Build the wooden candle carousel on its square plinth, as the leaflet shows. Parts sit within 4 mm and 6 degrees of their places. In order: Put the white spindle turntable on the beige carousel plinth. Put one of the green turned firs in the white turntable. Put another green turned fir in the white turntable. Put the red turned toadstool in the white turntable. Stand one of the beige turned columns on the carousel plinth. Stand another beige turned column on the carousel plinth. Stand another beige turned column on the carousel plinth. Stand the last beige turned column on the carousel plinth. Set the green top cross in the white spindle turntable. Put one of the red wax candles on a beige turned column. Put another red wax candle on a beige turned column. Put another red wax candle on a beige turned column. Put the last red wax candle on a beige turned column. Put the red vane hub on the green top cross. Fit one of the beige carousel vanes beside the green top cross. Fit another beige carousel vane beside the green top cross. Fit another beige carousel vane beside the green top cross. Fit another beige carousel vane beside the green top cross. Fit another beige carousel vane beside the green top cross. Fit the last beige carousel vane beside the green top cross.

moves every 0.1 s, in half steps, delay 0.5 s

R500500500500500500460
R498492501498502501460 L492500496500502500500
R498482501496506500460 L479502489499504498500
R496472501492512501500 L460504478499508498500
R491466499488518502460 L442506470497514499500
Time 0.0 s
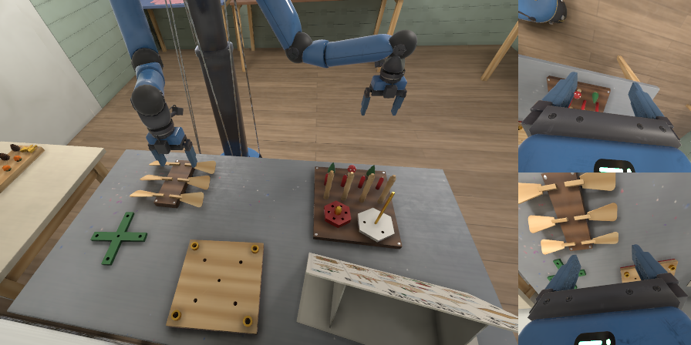C549 R423639381500600500599500490094e395590455 L594639431500600500599500490094e526593470

R485456499482522504460 L426508466497518497500
R481446501481526505462 L410508463496520495500
R477440502479530508500 L398506467497522497500
R473438501480530509500 L394502473497522497500
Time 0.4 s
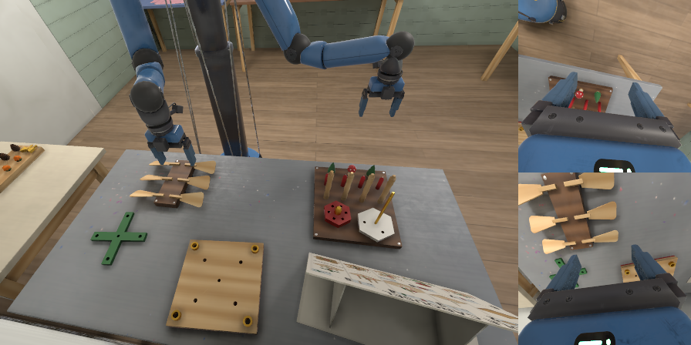C549 R422636381500600497599500486085e394590456 L591640429501600500599499487094e524594470

R471438502480530509500 L394500477497524497500
R472440504481530511500 L393498486497524497500
R474448503481530513500 L391496493495524498500
R475458501481530513500 L392492501495524498500
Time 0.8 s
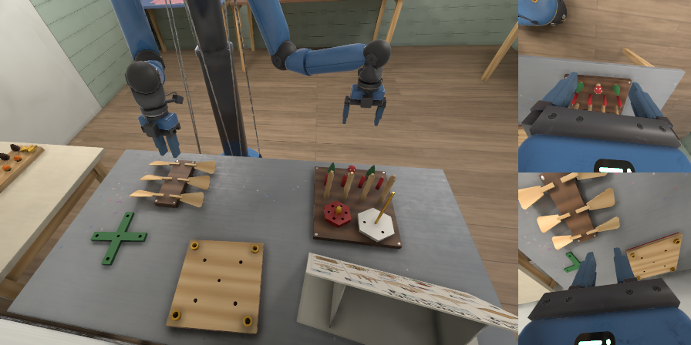C549 R419626381495599484595500468027e394593460 L574641421503600497596496474094e513599471

R477470502483528513500 L391488510495524498500
R482482504485524512500 L392486518496526500500
R486492503489520510500 L394482526496526500500
R492502503495514508500 L399476533495526498500
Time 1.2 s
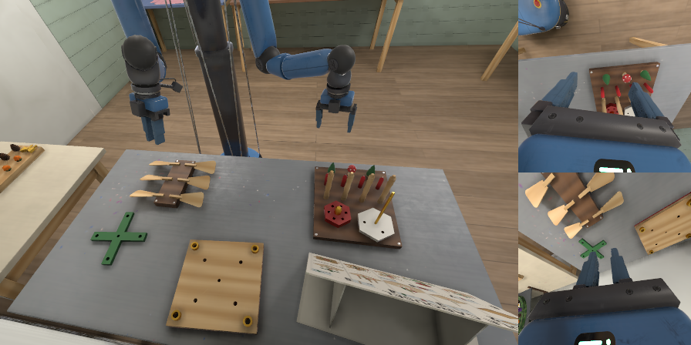C549 R413612381483594472585500447025e394594462 L550641416506600494590492457094e499604477

R496506501498506505500 L404472540493526498500
R498504501498502501500 L408470546494526500500
L420468549496524500500
R500498500500500500500 L432470548496522501500
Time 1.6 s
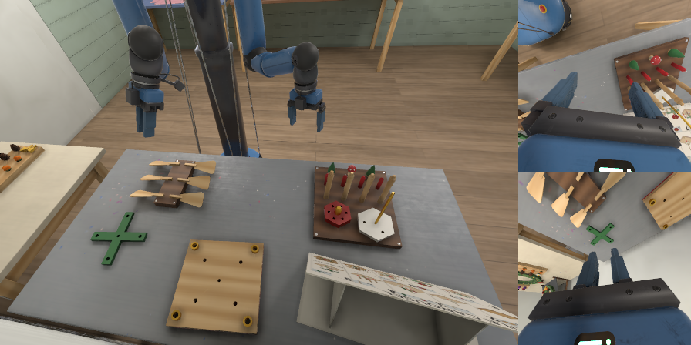C549 R408607381468588465573499432025e396594464 L526638418507599489580488441094e487607488

L451476539496516501500
L467482527498512501500
L482490515
L494496507
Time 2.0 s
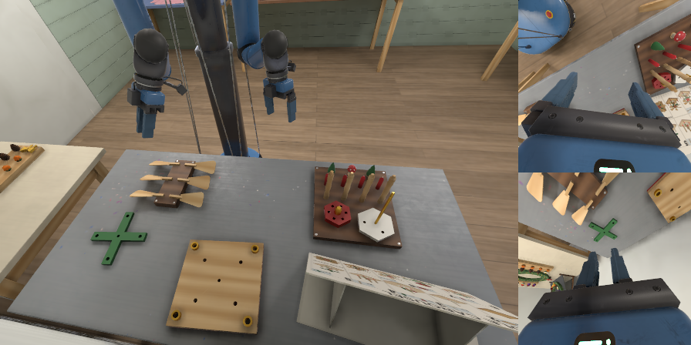C549 R407608382464587465569500428025e397595465 L503631429506598483565483426094e479606508

hold
hold
hold
L500500500 B501501502
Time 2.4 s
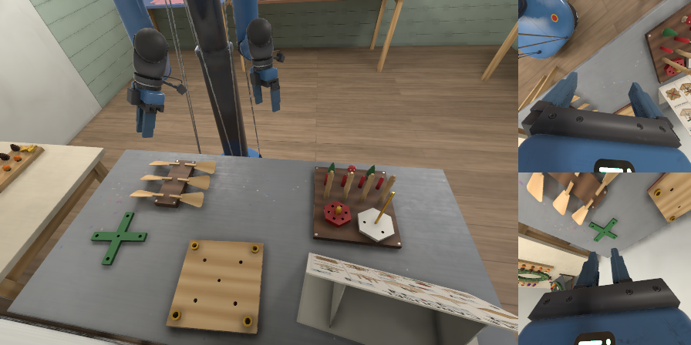C549 R407607382464587465569500428025e397595464 L495627435504598481558482420094e479605516

B504504506
B509509511
R503502497 B514513517
B518517522
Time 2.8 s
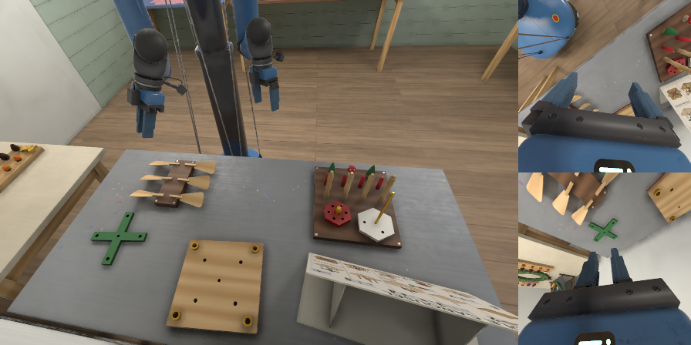C549 R407608382464587465570500428025e397595464 L495626435504598481558482420094e478605517

B521521527
B525525532
B528528537
B530531540
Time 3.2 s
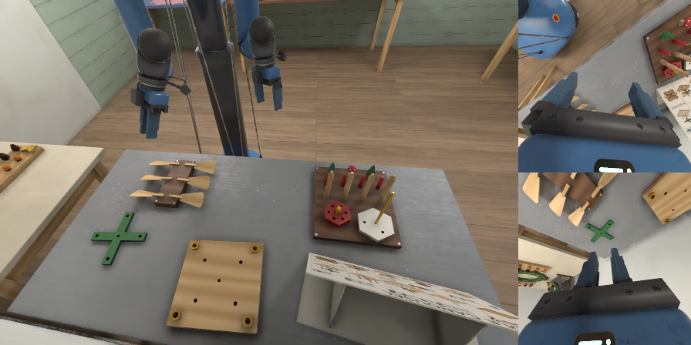C549 R412607379465587464571499430025e399595462 L498626435505598481560482422094e480605515

B532533543
B534535546
B536537548
B537538549
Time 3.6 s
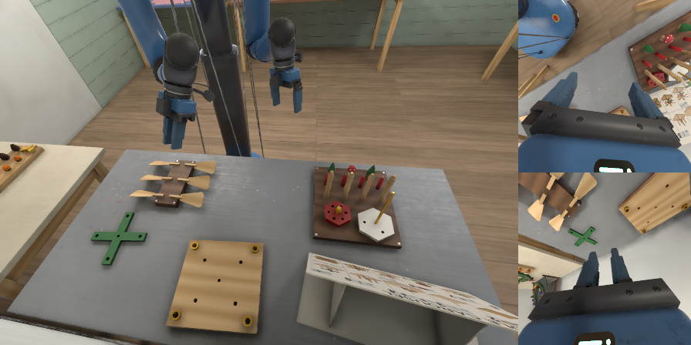C549 R435608366468587461577500436025e412595449 L515626429506598481566482427094e489605509

B537538549
B537537549
B536537548
B535536546
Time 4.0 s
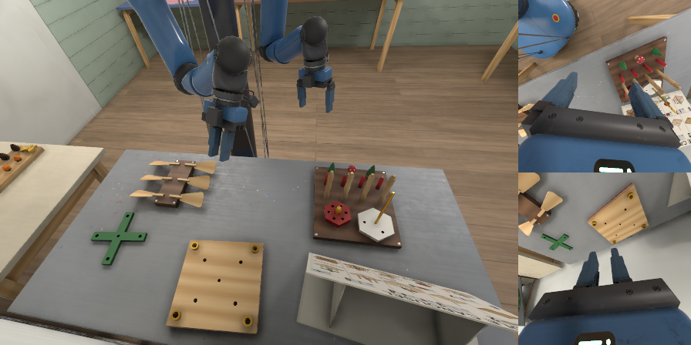C549 R469608353474587457585500448025e435595432 L540626426509598482576482437094e503605502

B533534544
B531531542
B529529538
B527526534
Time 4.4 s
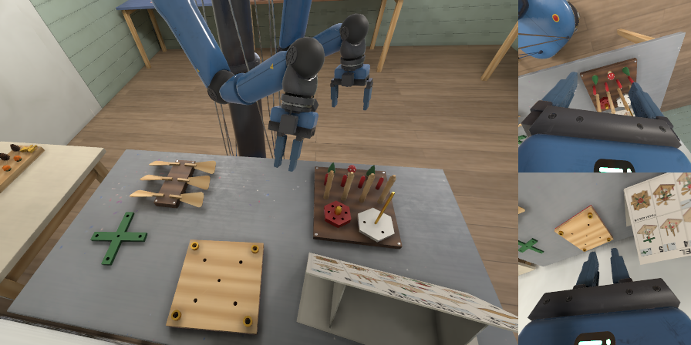C549 R515608342481587454593500463025e471595413 L573627426511598484585482451094e525605494

B523522530
B519518525
B515515519
B510511514
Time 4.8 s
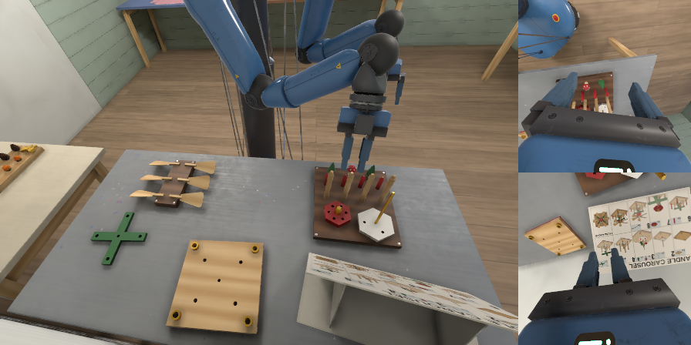C549 R550608339487587452597500475025e497595404 L597627430513598486591482462094e540605491

B506506508
hold
hold
hold
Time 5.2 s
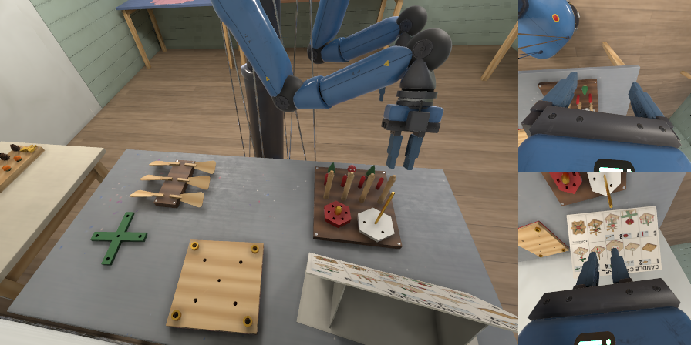C549 R570608339491587451598500482025e511595401 L610627433514598487593482469094e548605490

hold
hold
hold
R503502501 L503502501
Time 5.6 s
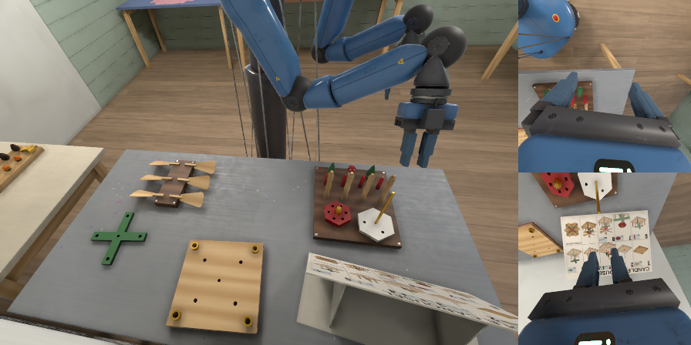C549 R576608340492587451599500484025e517595400 L613627435514598487594482471094e552605490

R500512500e500512500 L500512500e500512500
R497528499e500530500 L497528499e500530500
R497542499e498542501 L497542499e499540503
R500548500e496544501 L500548500e497540503
